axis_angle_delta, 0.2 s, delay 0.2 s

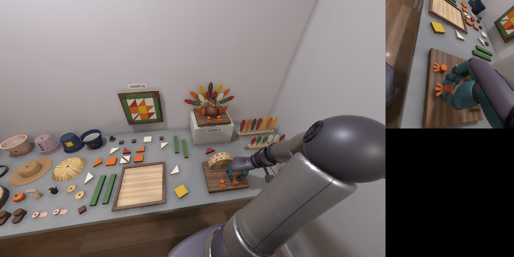R 306 -193 57, 1 4 -100, 57 82 4, 10, tips 14 34 124, 24 59 125, 6 60 125, -10 43 56, -22 42 51. Base. Head -20 40. Camera 21 124 681, 72 -26 -64, -34 -94 0

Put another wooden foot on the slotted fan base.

position: 0.1 0.0 -1.3; gripper: 0.0; thumb: 0.1 1.0 -0.3; index: -0.2 -0.7 -0.2; middle: 0.0 -0.6 -0.2; ring: 0.0 0.0 0.0; little: 0.0 0.0 0.0
base: 0.0 0.0 0.0
head: 0.2 0.1
